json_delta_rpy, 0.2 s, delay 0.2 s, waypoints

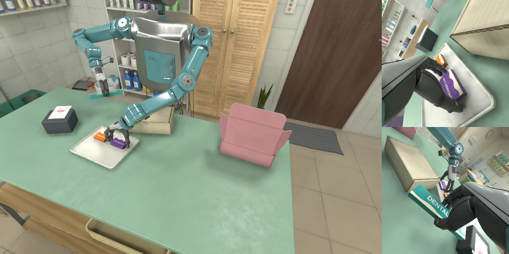R 410 -190 913, 9 10 -99, 70 70 14, 31, tips 16 22 124, 21 68 125, 4 69 125. L 615 20 800, 17 -6 -98, 5 100 -5, 86, tips 15 4 124, 21 -96 125, 4 -98 126. Base. Camera 1144 575 1465, -73 -26 -63, -36 93 3

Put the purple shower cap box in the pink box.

{"right": {"position": {"x": 0.0, "y": 0.1, "z": 0.1}, "grip": 0.18, "thumb": {"thumb_x": 0.4, "thumb_y": 9.2, "thumb_z": -1.5}, "index": {"index_x": -0.2, "index_y": -5.8, "index_z": -1.4}, "middle": {"middle_x": 0.1, "middle_y": -2.9, "middle_z": -0.7}}, "left": {"position": {"x": 0.1, "y": 0.0, "z": -0.2}, "grip": 0.75, "thumb": {"thumb_x": -0.2, "thumb_y": -7.7, "thumb_z": -0.2}, "index": {"index_x": 0.0, "index_y": 8.1, "index_z": 0.0}, "middle": {"middle_x": 0.0, "middle_y": 6.4, "middle_z": 0.0}}, "base": {"forward": 0.0, "left": 0.4, "turn_left": 0.0}}
